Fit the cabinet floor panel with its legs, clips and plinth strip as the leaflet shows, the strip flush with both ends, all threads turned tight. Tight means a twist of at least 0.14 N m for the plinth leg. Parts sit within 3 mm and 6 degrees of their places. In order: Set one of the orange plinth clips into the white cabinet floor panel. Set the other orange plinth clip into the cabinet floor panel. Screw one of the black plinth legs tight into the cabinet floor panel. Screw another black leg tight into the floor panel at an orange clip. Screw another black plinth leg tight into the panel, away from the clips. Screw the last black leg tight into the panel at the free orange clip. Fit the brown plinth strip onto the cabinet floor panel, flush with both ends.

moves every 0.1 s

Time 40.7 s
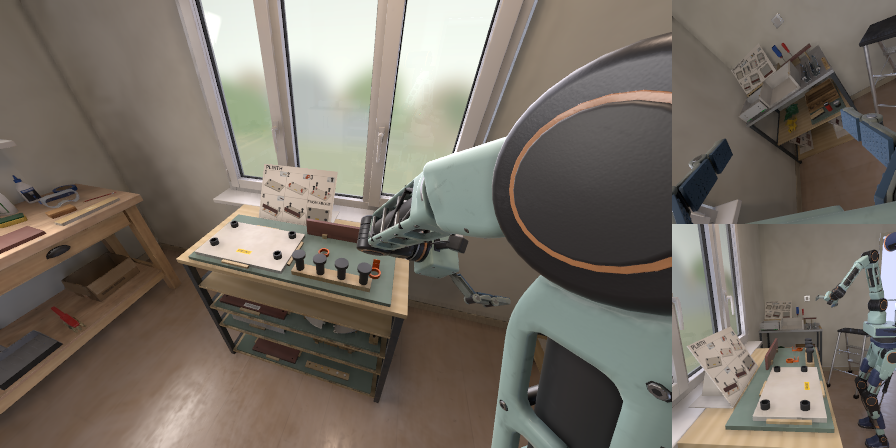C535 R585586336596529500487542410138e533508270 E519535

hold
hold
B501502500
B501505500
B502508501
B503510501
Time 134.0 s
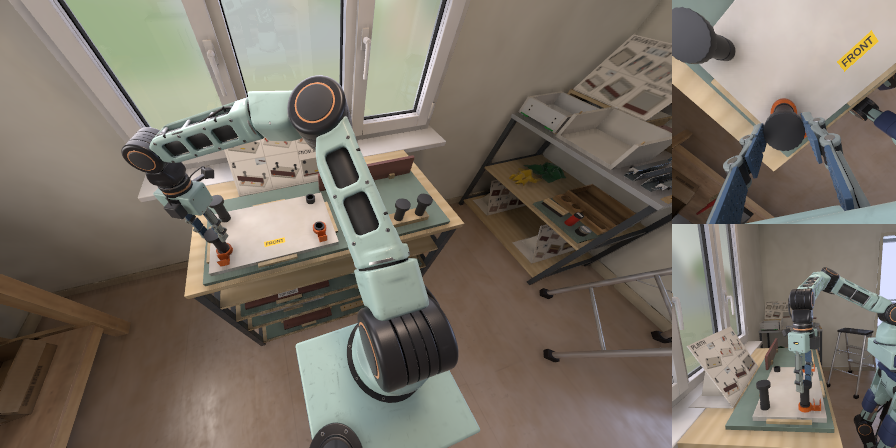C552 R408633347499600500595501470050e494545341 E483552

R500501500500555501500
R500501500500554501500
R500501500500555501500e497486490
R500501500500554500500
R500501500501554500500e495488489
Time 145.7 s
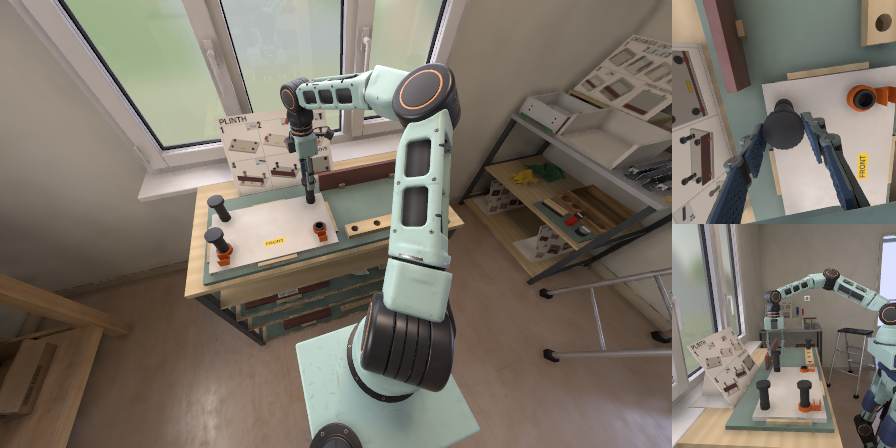C552 R475631405499600501531501405050e537541344 E483552

R502501499500554500500e492490495
R502501499499556500500
R502501499499555500500
R502501498499555500500
R502501498499555500500e490491495
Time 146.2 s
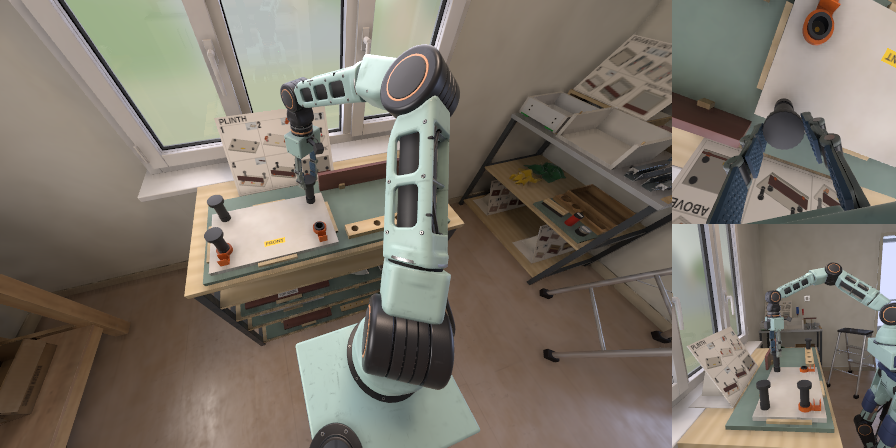C552 R475631405499600502433500425050e531535340 E483552

R502501498499555500500
R502501498499555501500
R502501498499555501500
R502501498499555501500e490494495
R502501498499555501500
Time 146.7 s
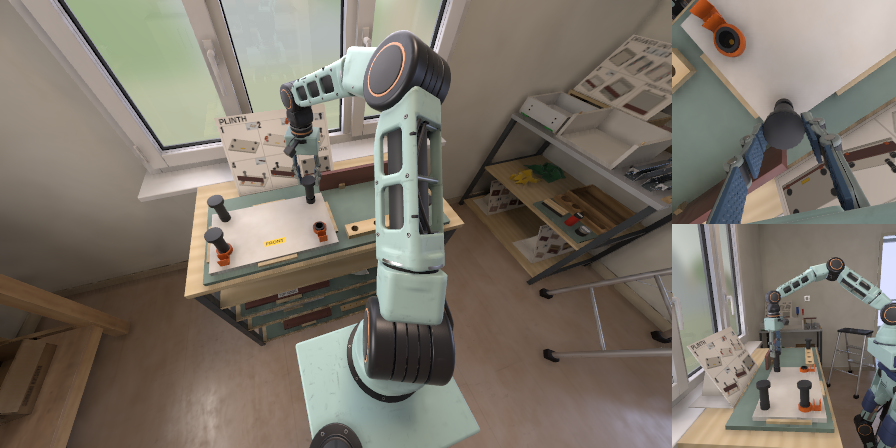C552 R475631405500600502402500520050e524530337 E483552

R502501498499555501500
R501501498499556501500
R501501498500555501500e491493495
R501501498500554501500
R501501498500556501500
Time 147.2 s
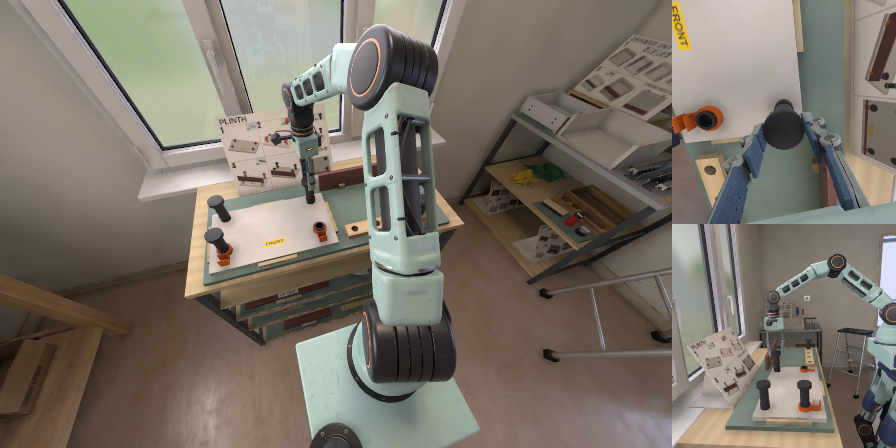C552 R475632405499600500468499595050e517528334 E483552

R501501499500556500500
R501500499500555500500e487496494
R501500499500555500500
R501500500499550500500
R501500500499531500500
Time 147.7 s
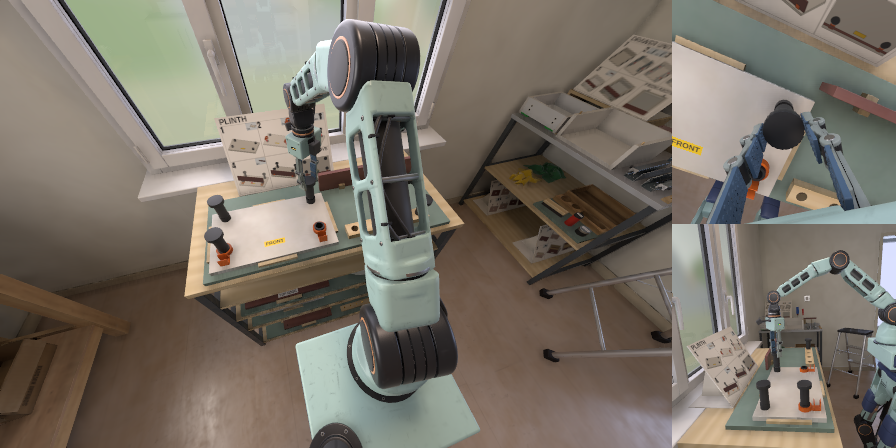C552 R475632404498600501564500576050e510525331 E483552

R501500500499511500500
hold
hold
R501500500499499500514
R501500500499494500500
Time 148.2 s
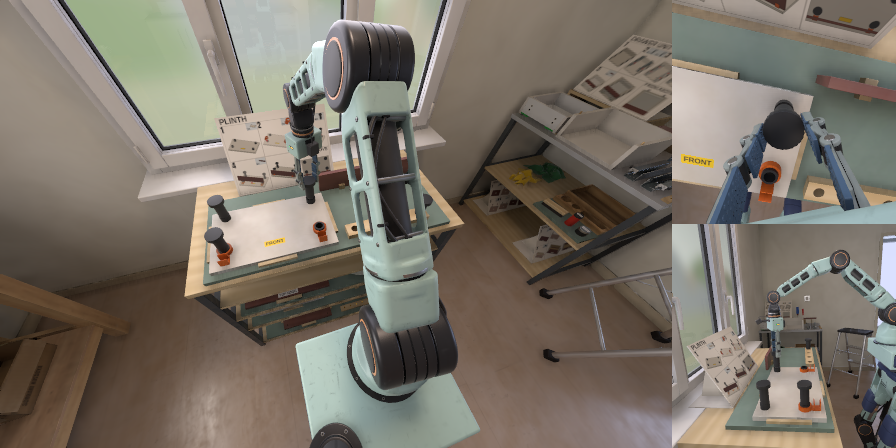C552 R475632404499600501572500570050e509525331 E483552

R501500500499475500500e509503504
R500500500500455500500
R500500500500446500500
R499500500500446500500
R499500500501446500500e515504506
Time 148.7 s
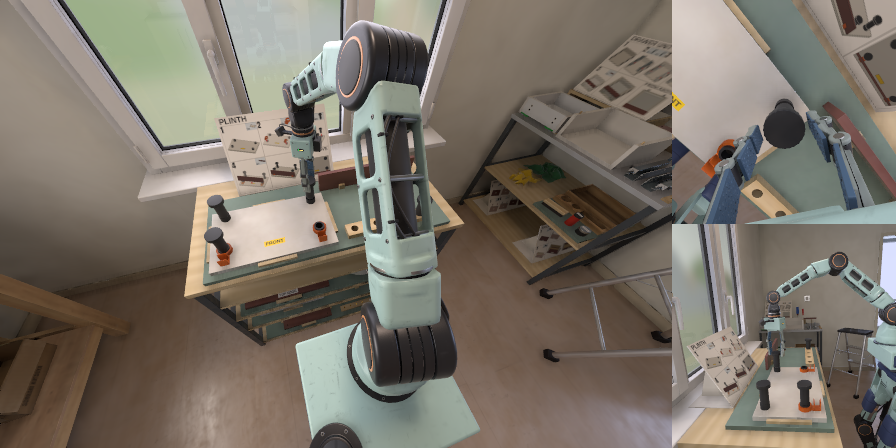C552 R475632404499600501502500600064e514526333 E483552

R500500500500445500500
R501500500500446500500
R499501500500446500500
R499501499500446500500e514507507
R500500500500445500500
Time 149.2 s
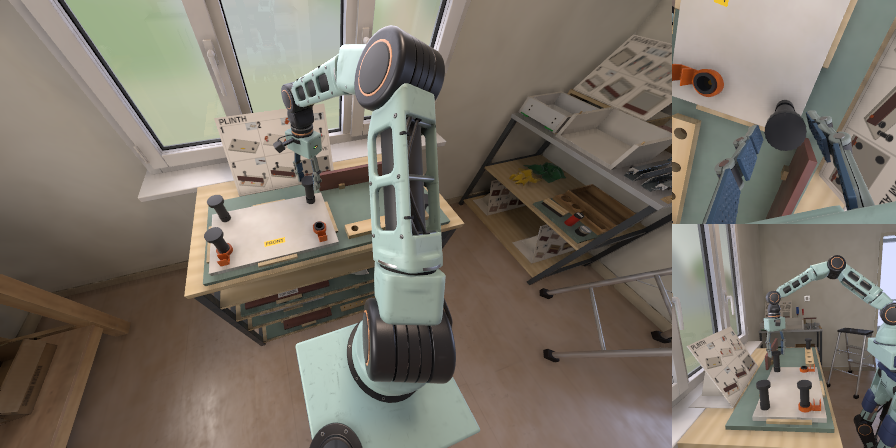C552 R475632404499600501415499553064e522529336 E483552

R501500501500445500500
R500500500500445500500
R499500500500446500500e514509507
R500500500500446500500
R500501500500447500500
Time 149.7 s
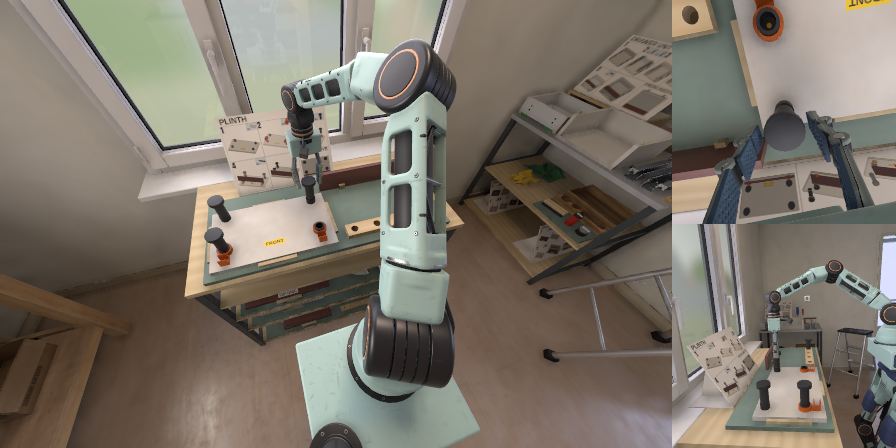C552 R475632404499600501412500453064e529534340 E483552

R499500499500446500500
R499500500500445500500e513511506
R500500500500445500500
R500501501500446500500
R500500500500446500500e511512505
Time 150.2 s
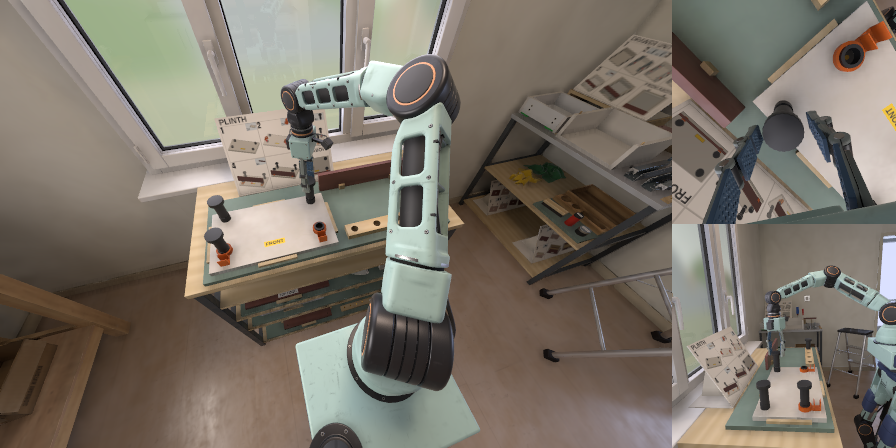C552 R475632404499600500495500400064e535540343 E483552

R500500500500445500500
R501500500500446500500
R499500500500446500500e509512505
R499500500501445500500
R500501500501446500500
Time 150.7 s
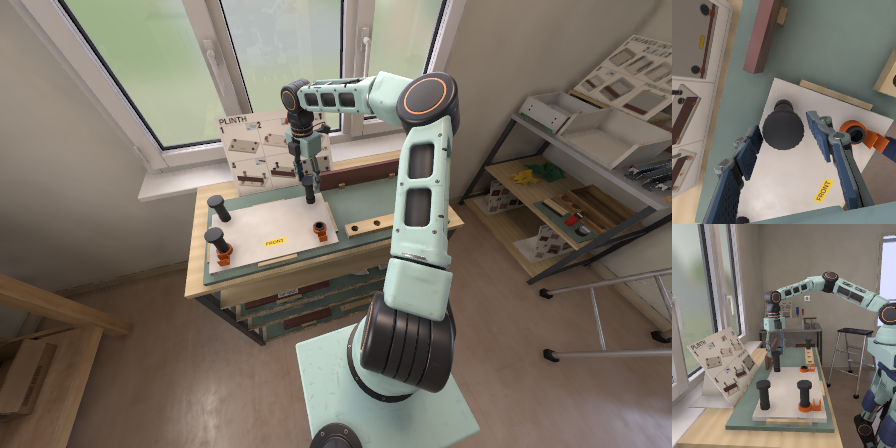C552 R475632404499600501584501445064e540546346 E483552

R499500499500449500476e507513505
R500500500500468500500
R501500501500492500500
R500500500500520500500
R500500500500543500500
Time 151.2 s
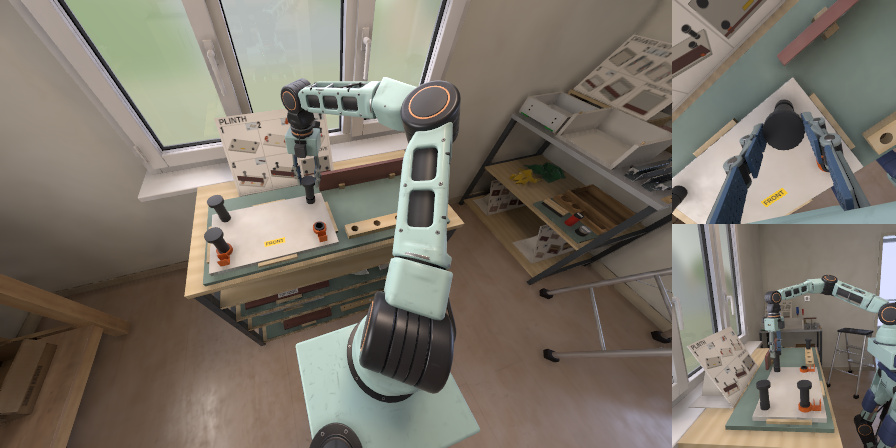C552 R475632404499600501598501479050e541548347 E483552

R500500500500554500500e493489496
R501500499499555500500
R501500499499555500500
R501500499500555500500e492489495
R501500499500554500500
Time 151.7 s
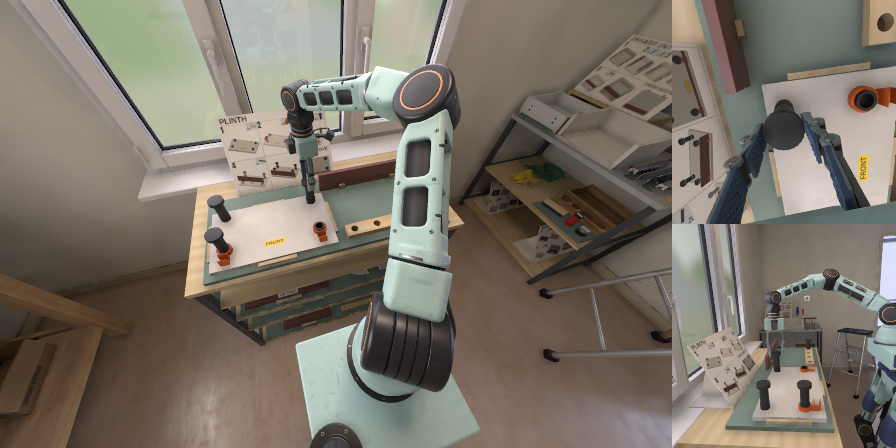C552 R475632404499600501531501405050e537542344 E483552

R501500499499554500500
R501500499499555500500
R502500499499555500500e491490495
R502500499499555500500
R502500499499555500500
